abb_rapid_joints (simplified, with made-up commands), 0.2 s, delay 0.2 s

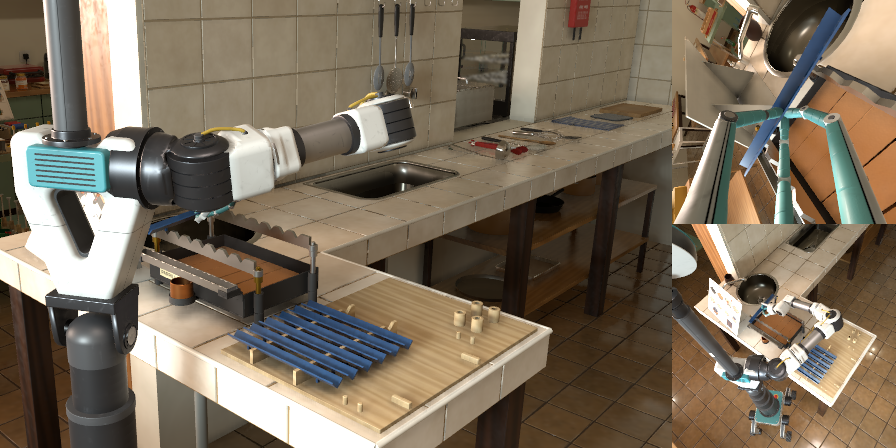R joints 102 46 -115 107 -94 22 2, 578 29 177, 43 63 -64, -25 -60 -76, 0, tips 0 -8 199, 4 3 200, -4 3 199. Torso joints 466. Base. Camera -1115 -669 743, 93 20 -31, 21 -98 2
MoveAbsJ [102.3,45.7,-115.2,107.4,-94.2,22.1,2.0], v10, fine, tool0;
g_MoveTo 0.0;
Set_thumb [0.0,-7.8,198.8];
Set_index [3.7,3.2,199.6];
Set_middle [-4.1,3.2,199.0];
Set_torso [466.1];
Set_base [0.0,0.0,0.0];

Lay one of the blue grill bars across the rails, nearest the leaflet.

MoveAbsJ [101.4,44.8,-115.4,107.4,-99.3,21.9,6.5], v30, fine, tool0;
Set_thumb [0.0,-3.3,196.9];
Set_index [-1.8,-0.8,195.5];
Set_middle [0.9,-0.8,195.5];
Set_base [-0.1,0.1,0.0];
